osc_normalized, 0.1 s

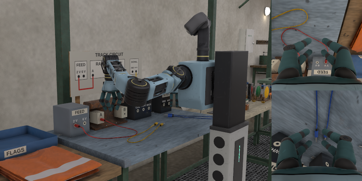R 408 -264 77, 0 0 -100, -59 81 0, 30, tips 19 -25 129, 19 21 129, -19 21 129, -19 -21 129. L 313 400 171, 0 0 -100, -1 100 0, 25, tips 19 21 131, 19 -21 131, -19 -21 131, -19 21 131. Base. Camera -747 1399 467, 66 -73 -14, -74 -67 0

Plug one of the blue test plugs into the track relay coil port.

[0.002, -0.003, -0.022, 0.000, 0.000, 0.000, 0.48, 0.000, -0.053, 0.019, 0.000, 0.097, 0.029, 0.000, 0.098, 0.029, 0.000, -0.098, 0.029, 0.000, 0.000, 0.000, 0.000, 0.000, 0.000, 0.55, 0.000, 0.000, 0.000, 0.000, 0.000, 0.000, 0.000, 0.000, 0.000, 0.000, 0.000, 0.000, 0.000, 0.000, 0.000]
